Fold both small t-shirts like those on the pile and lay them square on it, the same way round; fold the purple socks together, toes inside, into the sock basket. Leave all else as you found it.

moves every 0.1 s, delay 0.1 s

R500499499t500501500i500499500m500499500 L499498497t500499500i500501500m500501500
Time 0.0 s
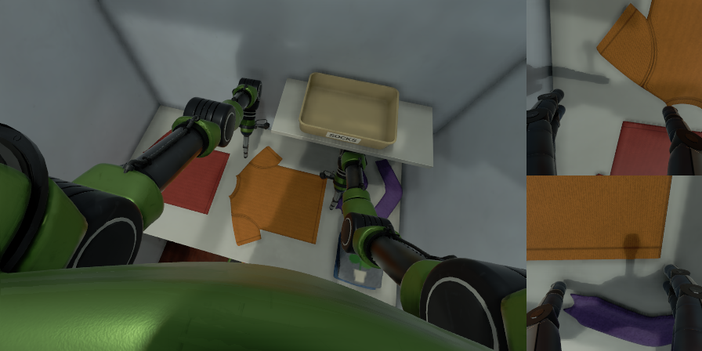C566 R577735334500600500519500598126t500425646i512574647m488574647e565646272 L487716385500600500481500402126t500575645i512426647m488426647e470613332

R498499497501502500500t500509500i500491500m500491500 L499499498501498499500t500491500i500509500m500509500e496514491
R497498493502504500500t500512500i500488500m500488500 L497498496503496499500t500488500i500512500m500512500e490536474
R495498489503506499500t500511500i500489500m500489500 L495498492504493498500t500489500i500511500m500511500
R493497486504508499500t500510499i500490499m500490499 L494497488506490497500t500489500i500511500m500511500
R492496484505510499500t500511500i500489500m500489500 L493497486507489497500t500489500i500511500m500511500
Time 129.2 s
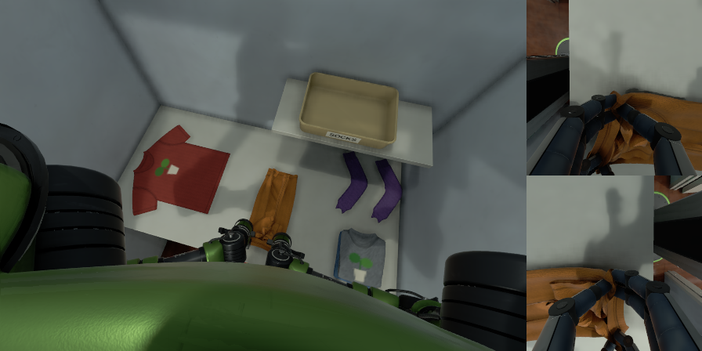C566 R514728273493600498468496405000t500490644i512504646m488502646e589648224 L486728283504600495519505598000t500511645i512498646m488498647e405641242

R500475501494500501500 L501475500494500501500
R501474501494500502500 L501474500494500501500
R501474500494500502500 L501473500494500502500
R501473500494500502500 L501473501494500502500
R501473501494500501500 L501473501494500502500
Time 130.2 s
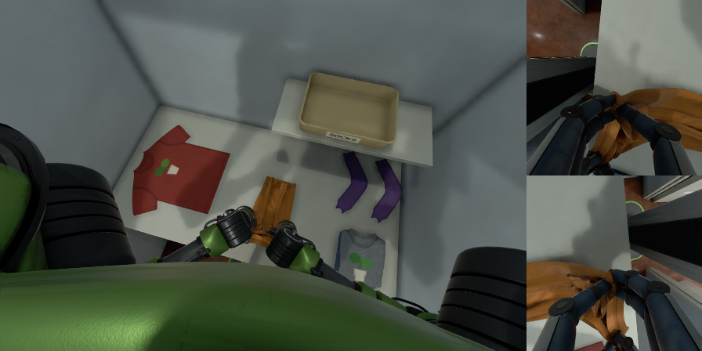C566 R515706274489597481469478408000t500490644i512504646m488502646e585648218 L487706284500597478519522596000t500511644i512498646m488498647e411642234

R501476502493500502500 L501476502493500502500
R501477502493500502500 L501477502493500502500
R501478502493500501500 L501478502493500502500
R501480502494500501500 L501480502494500502500
R501482501494500501500 L501482501494500502500
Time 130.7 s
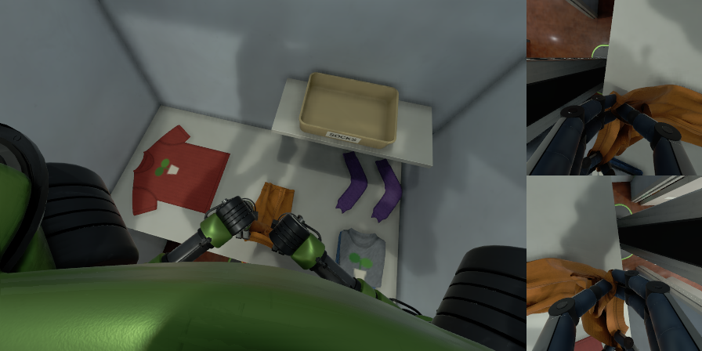C566 R515697274486595471469468410000t500490644i512504646m488503646e580649217 L487697284497595468518532593000t500511644i512498646m488498647e418645234

R500484501495500501500 L501484501495500502500
R500486501496499501500 L500486501496500502500
hold
hold
hold
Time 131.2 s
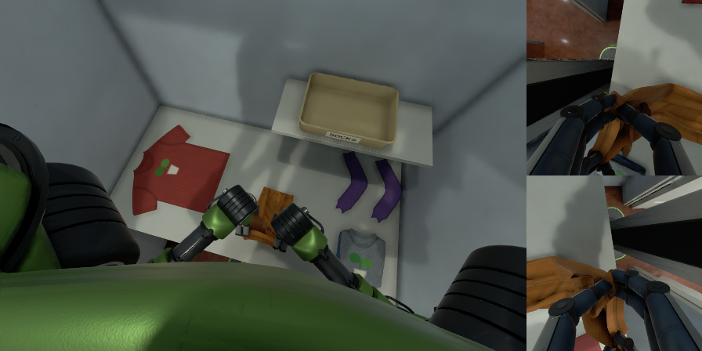C566 R515691275485593466471463412000t500490644i512504646m488503646e578650218 L487691285495593463517537591000t500511644i512498646m488498647e422646235

hold
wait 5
R501504500499501500500 L500504500499500500500
R501509500 L501508500
R501513501498500501500 L501513500498500500500
R501515501498500501500 L501514500498500500500
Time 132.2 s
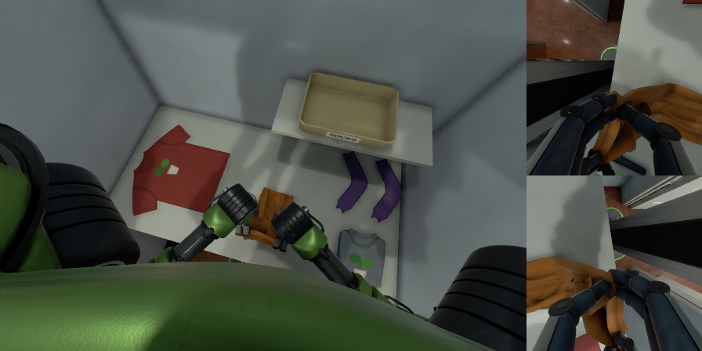C566 R515692275485593465470462412000t500490644i512504646m488503646e577650218 L487692285495592462517538591000t500511644i512498646m488498647e422646235

R502515502497500501500 L501515501497500501500
R502515503 L501515501
R503514505497500501500 L502514502497500501500
R503513506 L502513503
R504511509497500501500 L503511506497500501500
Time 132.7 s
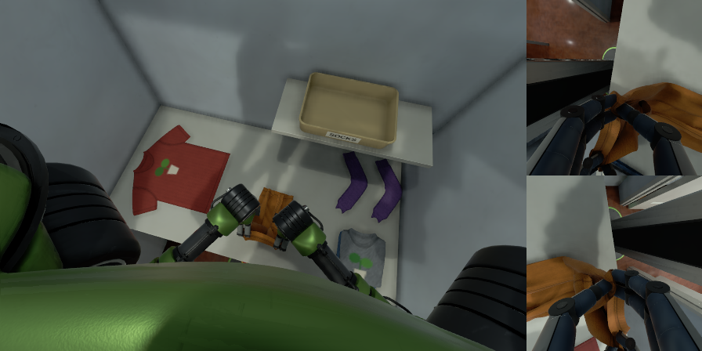C566 R516699276484591462471458414000t500490644i512504646m488503646e575650217 L488699285494591459517542589000t500511644i512498646m488498647e424647236

R505509512 L504510510497500501500
R506508516497500501500 L505509515497500501500
R506507520497500501500 L506508519497500501500
R507507523497500501500 L507508522497500501500
R507507524497500500500 L507508523497500501500
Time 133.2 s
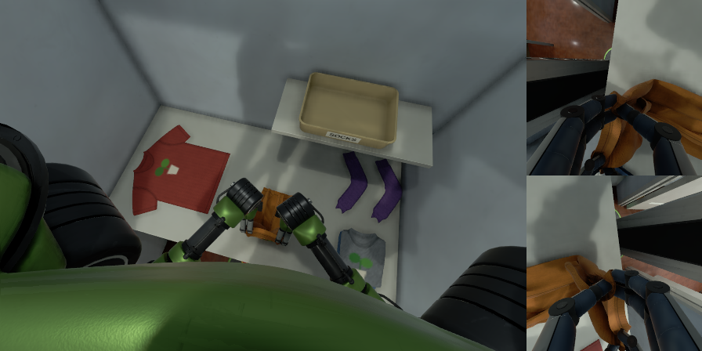C566 R518702282482589458471454416000t500490644i512504646m488503646e570651220 L489703290493589455517546587000t500511644i512498646m488498647e432650239

R507508523497500500500 L507509523497500501500
R507509522497500500500 L507510521497500501500
R507510521498500501500 L507511520497500501500
R507512521498500501500 L507511520
R507513521498500501500 L506512520498500500500
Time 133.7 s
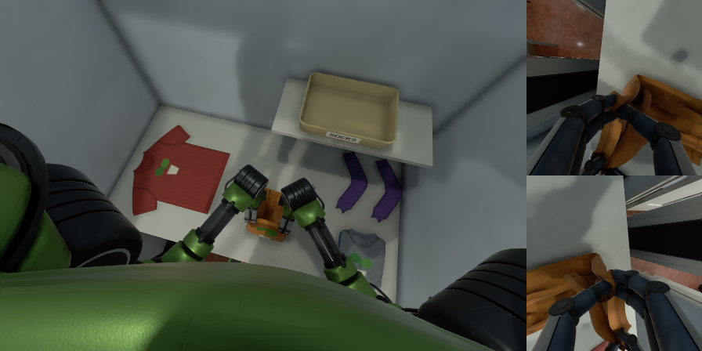C566 R521706291481587454472450418000t500490644i512504646m488503646e564653226 L492707299491586450516550585000t500511644i512498646m488498647e440652246

R507513521497500501500 L506513520498500500500
R506513520 L506513519497500501500
R506514520498500500500 L506514519497500501500
R506515519497500500500 L506514518497500501500
R506515519496500501500 L506516518496500501500
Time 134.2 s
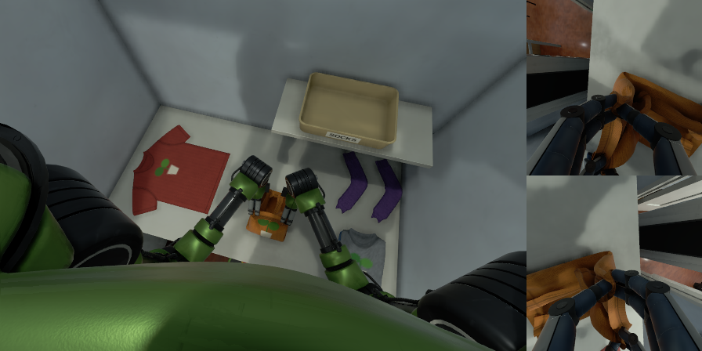C566 R523711299480585451472447420000t500490644i512504646m488503646e561654231 L495711306491584447515554583000t500511644i512498646m488498647e445653252

R507517519495500501500 L506517518496500501500
R507518519495500502500 L506518518495500502500
R507519519494500502500 L506518517494500502500
R506519518494500502500 L505518517493500502500
R506518517494500502500 L505518516493500502500
